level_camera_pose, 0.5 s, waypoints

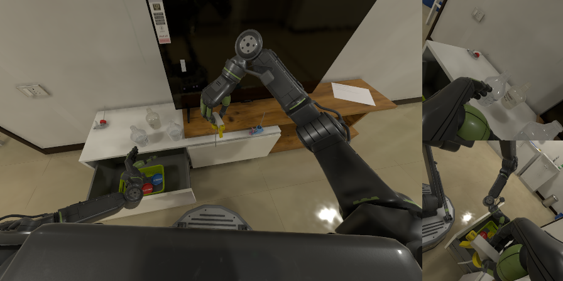R 18 364 346, 0 100 0, -86 0 -50, 14, tips 16 31 124, 21 61 125, 4 59 125, -12 56 122, -28 58 109. L -324 611 347, 37 24 90, 93 -2 -38, 96, tips 15 12 123, 21 -106 124, 4 -106 125, -13 -107 122, -28 -104 103. Base. Camera 1140, 0 82 57, 100 0 0
R504591336500600500414500450014t500500500i500500500m500500500r500500500l500500500 L419653337537524590593498462096t500500500i500500500m500500500r500500500l500500500 B500500500

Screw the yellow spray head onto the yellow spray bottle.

R504591336501600500413501450000t499520493i500489497m500493497r500497499l500501500 L396662346523533592597499476096t500500501i500501500l500499500
